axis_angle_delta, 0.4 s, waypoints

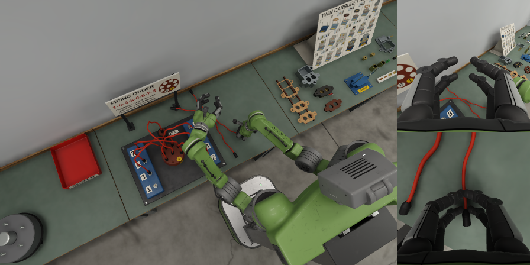R 463 -10 22, 10 9 -99, 66 -75 0, 0, tips 19 -5 145, 18 6 145, -18 14 146, -18 -7 145. L 572 161 412, 69 -68 -26, -70 -71 0, 22, tips 19 19 147, 18 -19 146, -18 -19 147, -18 19 147. Base. Camera 188 447 1354, 28 -17 -95, -45 -89 3

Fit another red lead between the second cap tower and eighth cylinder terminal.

right position: 0.0 0.0 0.0; gripper: 4.0; thumb: 0.0 -2.3 0.1; index: 0.0 2.2 0.1; middle: 0.0 1.4 0.0; ring: 0.0 -2.2 0.1
left position: 0.0 0.0 0.0; rotation: -0.01 -1.00 0.02 0.1; index: 0.0 0.0 0.0; middle: 0.0 0.0 0.0; ring: 0.0 0.1 0.0
